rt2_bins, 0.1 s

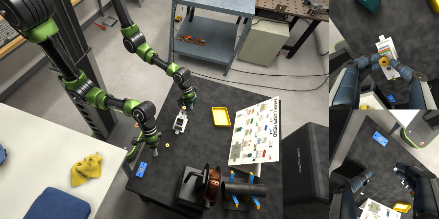R 523 -325 253, -1 1 -100, -67 74 1, 53, tips 0 -36 145, 12 34 146, -12 35 147. L 601 26 168, -3 1 -100, 87 -49 -3, 19, tips 0 20 145, 12 -16 145, -12 -16 146. Base. Camera 660 -607 1054, -16 54 -83, 94 33 4

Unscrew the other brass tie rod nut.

0 128 128 128 128 128 128 148 128 128 128 128 128 128 128 128 128 128 128 129 128 128 110 206 128 129 128 128 128 128 128 128 128 128 128 128
